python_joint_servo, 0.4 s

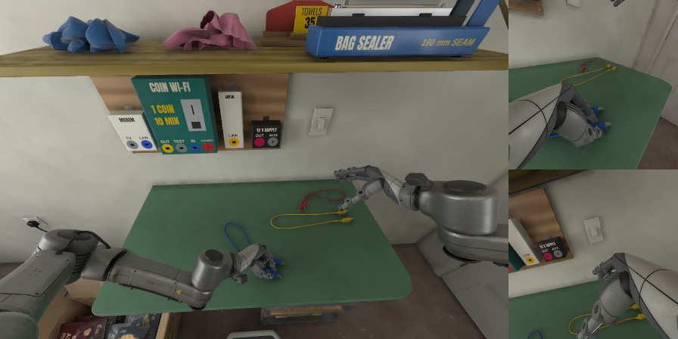R joints -9 102 -22 144 -2 -26 149, 470 -273 283, 25 70 -67, 94 -33 0, 104, tips 9 -10 133, 25 112 135, 7 113 135, -11 113 131. L joints 44 40 -101 120 -15 -37 122, 352 -75 16, -29 -57 -77, -89 46 0, 0, tips 16 -38 134, 18 -60 136, 7 -48 70, -11 -45 62. Torso joints 786. Base. Head -3 42. Camera 137 -6 672, 74 -4 -67, -5 -100 0
right.servo_j([-0.164, 1.776, -0.389, 2.511, -0.040, -0.447, 2.608])
right.gripper.move(0.104)
right.move_thumb(0.009, -0.010, 0.133)
right.move_index(0.025, 0.112, 0.135)
right.move_middle(0.007, 0.113, 0.135)
right.move_ring(-0.011, 0.113, 0.131)
left.servo_j([0.771, 0.695, -1.771, 2.099, -0.266, -0.648, 2.126])
left.gripper.move(0.000)
left.move_thumb(0.016, -0.038, 0.134)
left.move_index(0.018, -0.060, 0.136)
left.move_middle(0.007, -0.048, 0.070)
left.move_ring(-0.011, -0.045, 0.062)
torso.move(0.786)
base.move(0.000, 0.000, 0.000)
head.move(-0.054, 0.734)

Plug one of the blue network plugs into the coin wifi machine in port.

right.servo_j([-0.167, 1.777, -0.385, 2.511, -0.041, -0.446, 2.610])
left.servo_j([0.812, 0.708, -1.780, 2.158, -0.237, -0.689, 2.129])
left.move_thumb(0.017, -0.057, 0.128)
left.move_index(0.020, -0.043, 0.128)
left.move_middle(0.007, -0.049, 0.068)
left.move_ring(-0.011, -0.047, 0.060)
